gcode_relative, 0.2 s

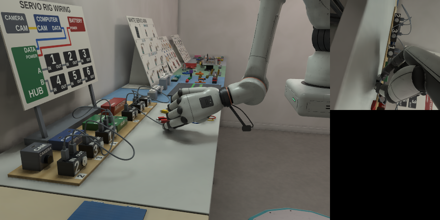R 598 246 28, 73 -46 -50, 57 81 10, 0, tips 33 54 175, 30 87 178, 8 53 98, -14 52 85, -30 52 79. Base. Camera 407 1161 344, 22 -94 -28, -97 -23 1

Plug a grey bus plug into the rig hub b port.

G91 G1 X-10.6 Y17.1 Z5.6 A-1.4 B0.2 C-1.4 S0.0
M100 (thumb) -1.0 -0.1 0.5
M100 (index) 0.4 1.0 0.6
